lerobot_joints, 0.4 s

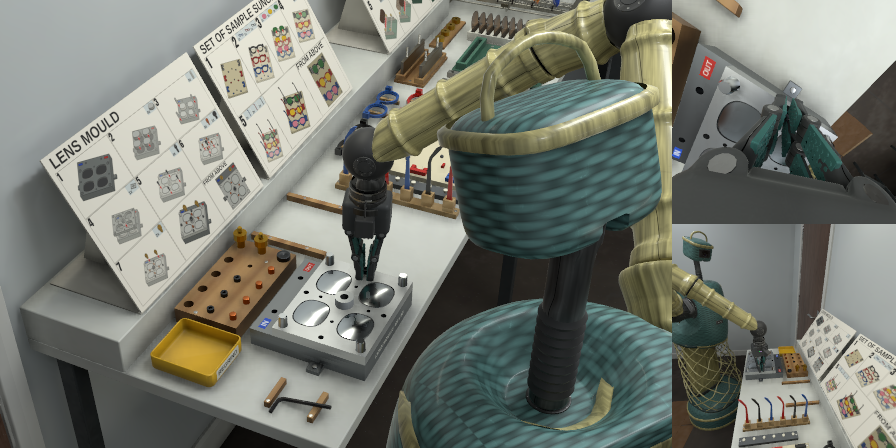R joints 131 29 33 108 -60 -51 86, 729 -175 73, 0 1 -100, -59 -81 0, 6. Torso joints 585. Base. Camera -404 477 1115, 72 -37 -59, -47 -88 -1
{"j1.pos": 131.1, "j2.pos": 28.5, "j3.pos": 32.6, "j4.pos": 108.4, "j5.pos": -59.7, "j6.pos": -50.7, "j7.pos": 86.5, "grip.pos": 6, "t1.pos": 585.0, "forward.pos": 0.0, "left.pos": 0.0, "turn_left.pos": 0.0}

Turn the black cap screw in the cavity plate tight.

{"j1.pos": 135.6, "j2.pos": 20.9, "j3.pos": 23.9, "j4.pos": 108.5, "j5.pos": -49.3, "j6.pos": -43.1, "j7.pos": 129.9, "grip.pos": 0, "t1.pos": 586.2, "forward.pos": 0.0, "left.pos": 0.0, "turn_left.pos": 0.0}
